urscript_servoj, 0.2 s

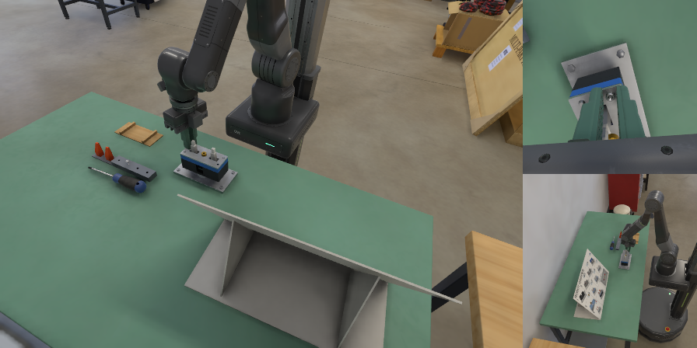R joints 7 29 116 0 35 -88, 378 -106 91, 0 0 -100, -99 16 0, 13. Torso joints 506. Base. Camera 852 330 612, -64 -28 -71, -46 88 7
servoj([0.1267, 0.4999, 2.0281, -0.0016, 0.6143, -1.5339])
rq_move(226)
set_torso([0.506])
set_base([0.000, 0.000, 0.0000])

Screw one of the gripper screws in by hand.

servoj([0.1249, 0.4954, 2.0344, -0.0044, 0.6043, -1.9835])
rq_move(255)
set_base([0.000, 0.000, 0.0001])
